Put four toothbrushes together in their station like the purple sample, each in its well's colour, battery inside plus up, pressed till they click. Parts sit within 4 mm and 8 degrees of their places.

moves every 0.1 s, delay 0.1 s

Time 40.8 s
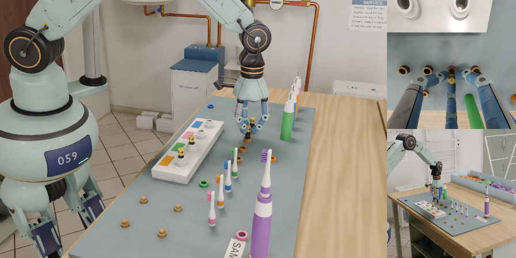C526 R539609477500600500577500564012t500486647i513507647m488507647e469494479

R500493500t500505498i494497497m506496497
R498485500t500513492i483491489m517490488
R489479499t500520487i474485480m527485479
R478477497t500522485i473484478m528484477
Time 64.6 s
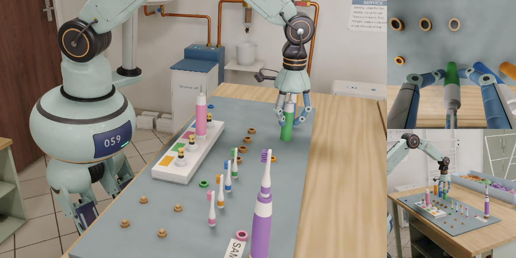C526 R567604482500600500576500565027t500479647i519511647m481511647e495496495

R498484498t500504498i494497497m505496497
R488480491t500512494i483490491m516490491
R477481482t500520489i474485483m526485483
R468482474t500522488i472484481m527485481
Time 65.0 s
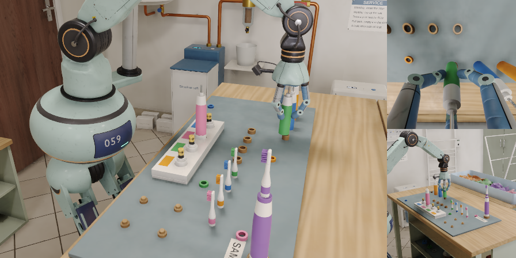C526 R562597478500600500576500565023t500481646i517510646m483510646e489490494

R463484471i473485482
R461486470m527485482
R461487469
R461487470
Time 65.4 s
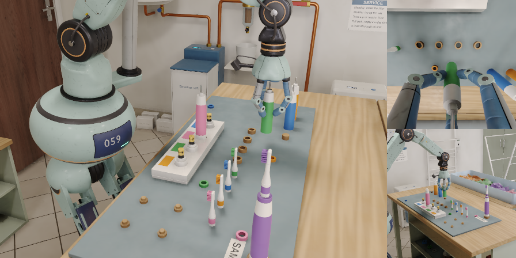C526 R543590463501600500576499565023t500481645i518510646m483510646e476480490

R459487472
R457488476
R455488480
R453487486
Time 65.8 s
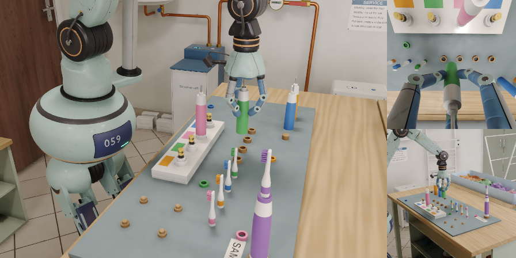C526 R526585454501600500576499565023t500481645i518510646m483510645e463473489

R452488493
R452492501
R454496507
R466505508
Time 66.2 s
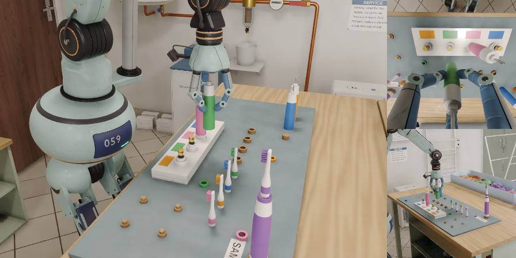C526 R505582454501600500576499565023t500481645i518510646m483510645e449466494

R480513505
R491511502
hold
hold
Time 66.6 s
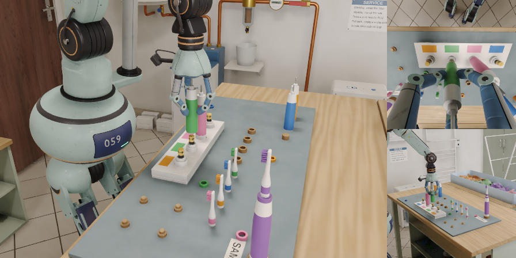C526 R500585455500600500576500565023t500481645i518510646m483510645e448465495

hold
R500506500
R500513500
R500516500
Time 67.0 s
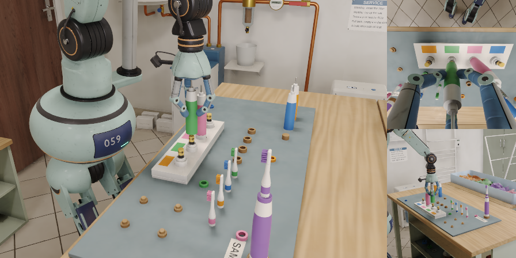C526 R500588455500600500576500565023t500481645i518510646m483510645e449466494

R500515501
R500512501
R500508500
R500506500
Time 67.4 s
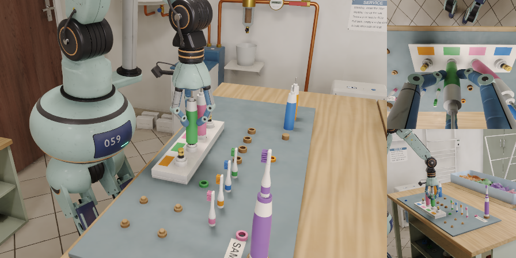C526 R500594455500600500576500565023t500481645i518509646m483510645e452467491

R500505500
R500506500
R500506500t500520489i472486481m527486482
R500505500
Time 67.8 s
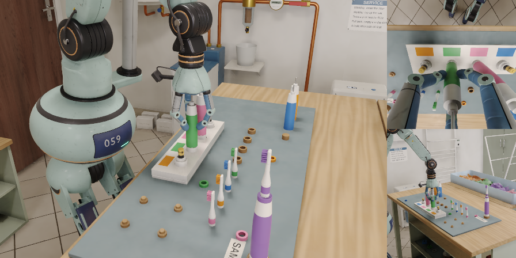C526 R500596455500600500576500565023t500481645i517510646m483510645e454468490

hold
R500498500
R500494500
R500494500
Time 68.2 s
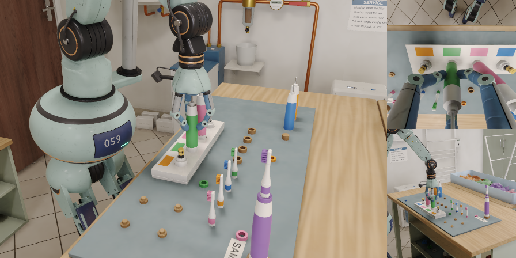C526 R500595455500600500576500565022t500481645i517510645m483510645e453468491

hold
hold
hold
R500503500
R500505500t500515493i478489488m521489488
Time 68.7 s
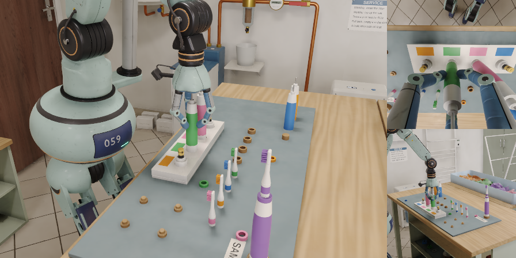C526 R500594455500600500576500565022t500481645i517510645m483510645e453468491

Rt500505498i492496497m508496497
Rt500499500i501500500m499500500
Rt500497500i502501500m498501500
R500497500t500496500i504502500m496502500
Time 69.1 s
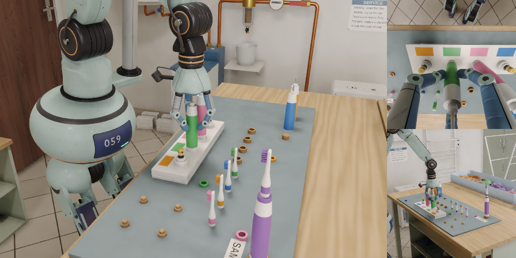C526 R500596455500600500576500565028t500478646i520511646m481511646e454468490

R500486500t500492500i506504500m493504500
R500473500
R500462500
R501454501t500498500
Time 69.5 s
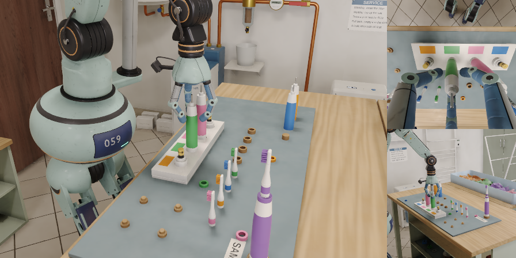C526 R500582455500600500576500565042t500471646i525514646m475515646e447465495

R506454504t500499501
R514459508
R526471515
R536483522
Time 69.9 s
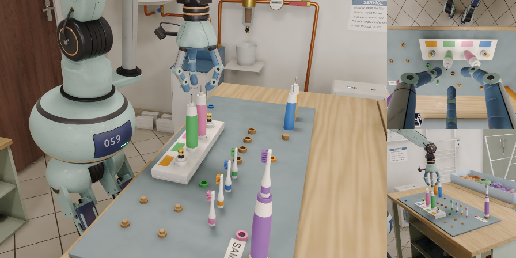C526 R506567459500600500576500564043t500470647i525514646m474515646e442463500

R541494525
R543502526
R543508526
R543511526
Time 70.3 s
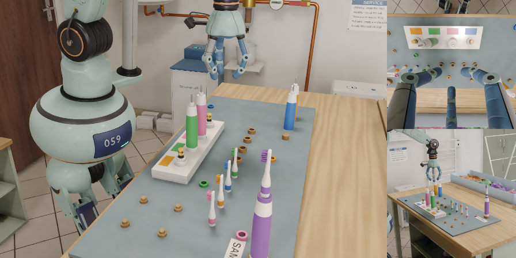C526 R525567470499600500576501565043t500470647i525514646m474515646e452466499

R543512526
R543512526
R543512526
R542512525
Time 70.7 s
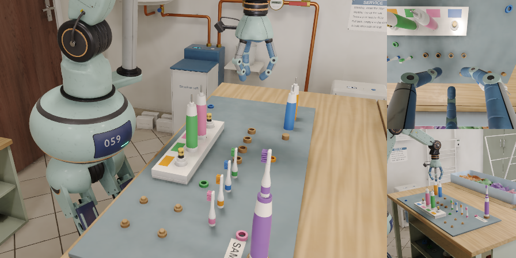C526 R546572483499600500576501565043t500470647i525514646m474515646e467472499

R543512525
R542512525
R542512526
R541511525
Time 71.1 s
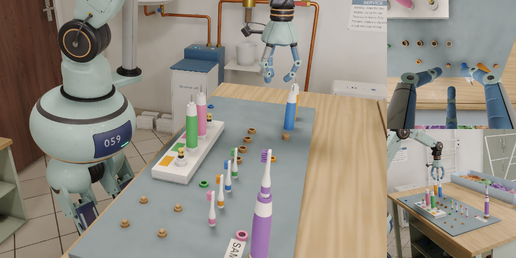C526 R562577492499600500576501565043t500470647i525514646m474515646e482482501

R535510521
R527508516
R514504508500501499500
hold
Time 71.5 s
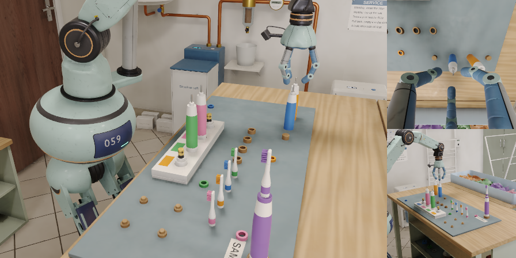C526 R574580499499600500577501564043t500470647i525514646m474515646e492490504

R500500500
hold
R500502500
R500511500
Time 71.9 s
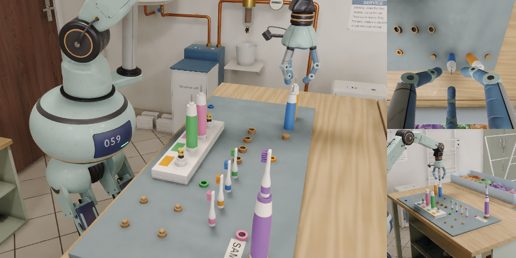C526 R574581499500600500577500564043t500470647i525514646m474515646e491490504

R500523500
R500539500
R500548500
R500543500
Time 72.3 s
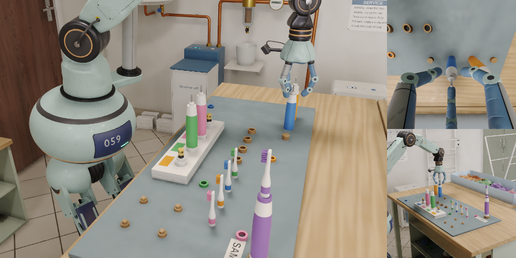C526 R574596499500600500577500564043t500470647i525514646m474515646e496495504

R500530500t500505500i496498500m504498500
R499516500
R499507500t500505500
Rt500505500i496498500m504498500
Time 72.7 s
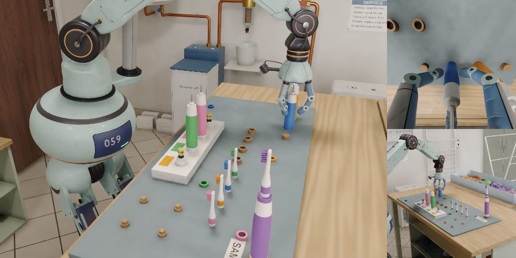C526 R574604499500600500577500564034t500476647i522513646m478513646e498498504

R500502500t500505500i496498500m504498500
Rt500505500i496498500m504498500
R500500500t500505500i496498500m504498500
R500493500t500501500i499500500m500499500
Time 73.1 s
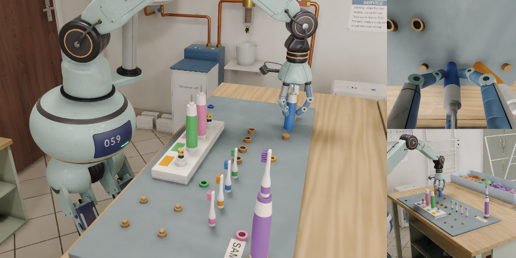C526 R574605499500600500577500564027t500480647i519511647m481512647e498499503

R498485499t500509496i489493495m510493495
R488481498t500517491i479487487m521487487
R475480496t500523487i472483481m528484481
R465481494
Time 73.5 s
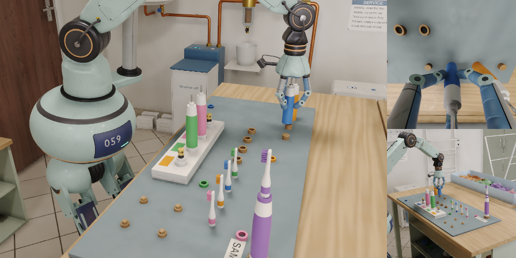C526 R568597499500600500577500564023t500482646i517510646m482510645e493491503

R458482493
R455483493
R454485493
R454486493
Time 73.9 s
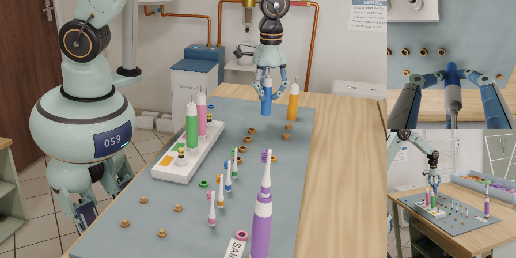C526 R546589495501600500577499564023t500482646i517510646m482510645e477478502

R454486493
R454487493
R453488493
R454491493
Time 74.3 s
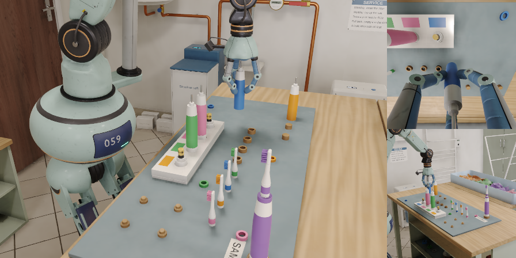C526 R526584493501600500577499564023t500482646i517510646m482510645e460468502

R457494493
R466501494
R477508497
R489507498
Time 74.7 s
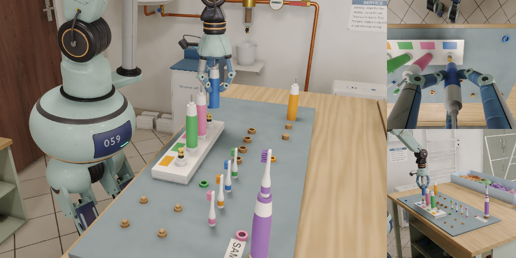C526 R513585491500600500577500564023t500482646i517510646m483510645e449464503

R497502499
hold
hold
R500506501
R499513501
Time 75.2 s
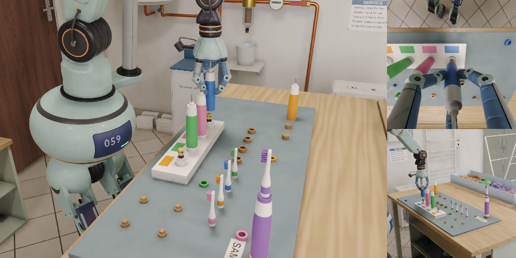C526 R512586491500600500577500564023t500482646i517510646m482510645e450464503

R499516500
R500515500i472485481m527486483
R500512500
R500508500
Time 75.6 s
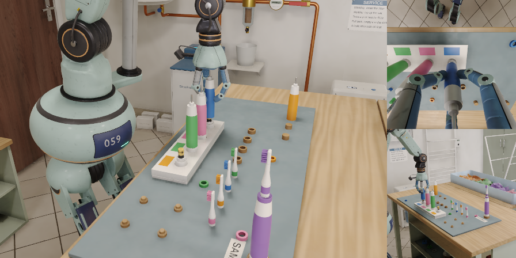C526 R512592491500600500577500564023t500482646i517510646m483511645e454466501

R500506500
R500506500
R500506499501500501500
R501506499
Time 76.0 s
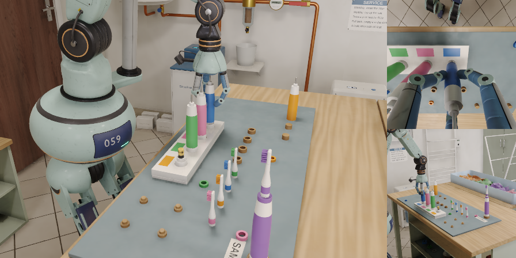C526 R512595491500600500577500564023t500482646i517510646m483511645e457467501

R501505499501500501500
hold
R500499500
R500494500
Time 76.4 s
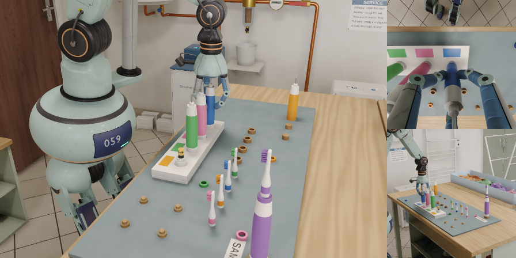C526 R512596490499600501577500564022t500482646i517510646m483511645e457467500

hold
R499497500
hold
R500500500
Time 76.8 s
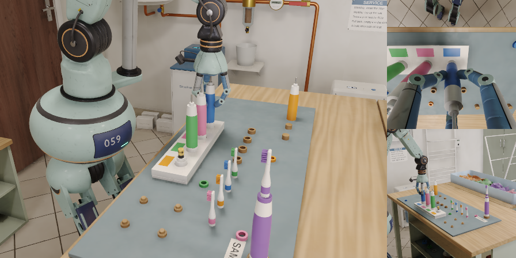C526 R512594490498600501577500564022t500482646i517510646m483511645e456467501

hold
R500503500
R500505500t500515492i478489487m521489488
Rt500505498i492496497m508496497
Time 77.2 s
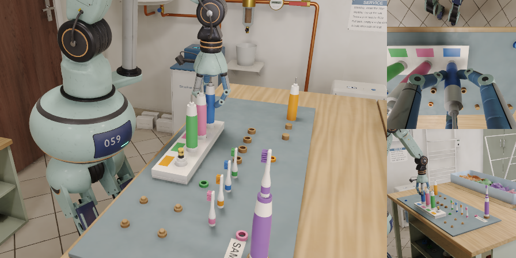C526 R512596490498600501577500564023t500482646i517510646m482511645e457467500

R500499500t500499500i501500500m499500500
Rt500497500i502501500m497502500
R500497500t500496500i504502500m496502500
R500486500t500490500i507504500m493504500
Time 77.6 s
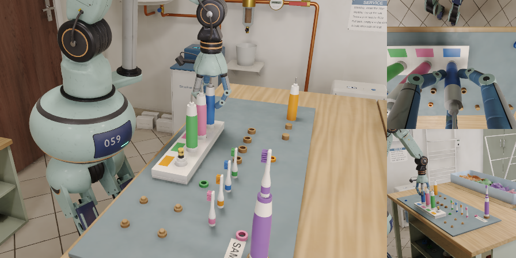C526 R512595490498600501577500564029t500479646i520512646m479512646e457467501

R500474500m495503500
R499464500t500494500i504502500
R501460500m499500500
R509468498
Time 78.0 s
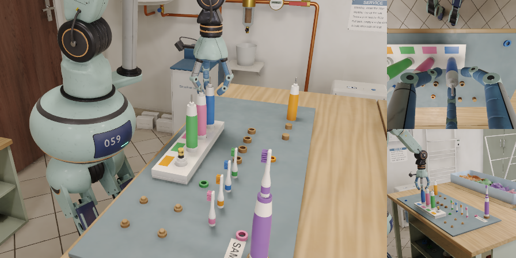C526 R512581490499600501577500564043t500470646i526515646m475515646e447463503

R520479496m500500501
R534491493
R544498493500500500500
R548502498
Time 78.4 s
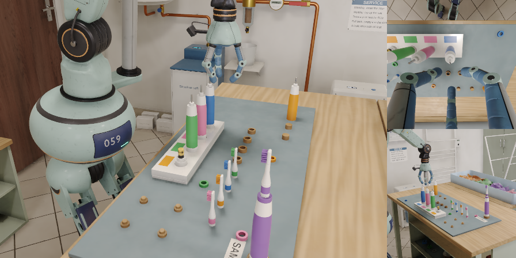C526 R528575488498600501577501564043t500470646i526515646m474515647e455466502

R549504506
R548504514
R547504520499500499500
R544504524
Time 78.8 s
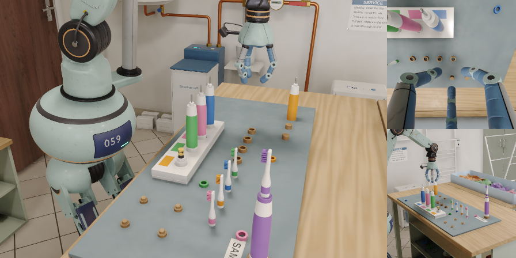C526 R549577494498600500577501564043t500470646i526515646m475515647e471474502

R542505527
R540505529500500498500
R540504531
R539504531
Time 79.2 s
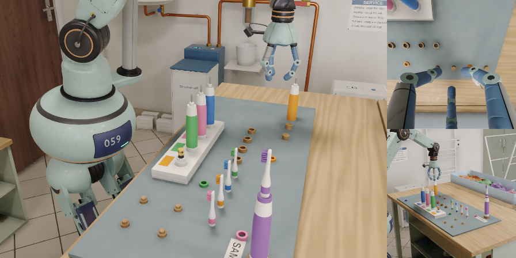C526 R567578507499600500577501564043t500470646i526515646m475515647e485483506

R538504530
R532503525
R524502519
R513502511500500499500
